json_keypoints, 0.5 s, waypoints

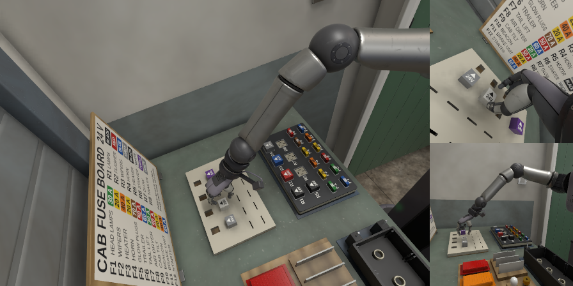R 638 -247 71, 0 0 -100, 100 2 0, 23, tips 13 15 104, 13 64 105, 5 37 62, -9 34 55. Base. Camera 643 93 737, -7 -64 -77, -92 33 -19
{"arm": {"points": [638.4, -247.0, 190.5, 616.7, -247.4, 70.6, 659.6, -246.5, 70.5], "thumb": [12.8, 14.7, 104.5], "index": [12.6, 63.8, 105.2], "middle": [5.1, 36.7, 62.2], "ring": [-8.8, 34.1, 55.0]}, "base": [0.0, 0.0, 0.000]}

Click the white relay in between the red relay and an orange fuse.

{"arm": {"points": [641.0, -247.9, 169.6, 619.6, -248.4, 49.6, 662.6, -247.1, 49.6], "thumb": [12.7, 16.8, 104.5], "index": [12.6, 61.7, 105.2], "middle": [5.0, 36.7, 62.4], "ring": [-8.8, 33.4, 54.7]}, "base": [0.1, 0.1, 0.000]}
